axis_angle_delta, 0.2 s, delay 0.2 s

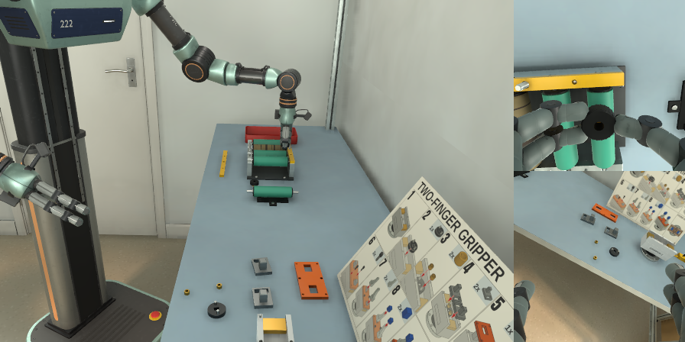R 387 -327 1003, 71 42 -56, 68 -60 41, 126, tips 0 -75 146, 12 74 147, -12 74 147. L 505 452 910, 0 0 -100, 35 -94 0, 21, tips 0 21 129, 12 -17 130, -12 -17 130. Base. Camera 989 -798 1406, -39 83 -41, 90 44 3

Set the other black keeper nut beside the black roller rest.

right position: 0.0 0.0 0.0
left position: 0.8 -5.3 0.0; rotation: -0.01 0.00 -1.00 46.4; gripper: 0.6; thumb: 0.0 -0.7 -0.3; index: 0.0 0.5 -0.2; middle: 0.0 0.6 -0.2
base: 0.0 0.0 0.0
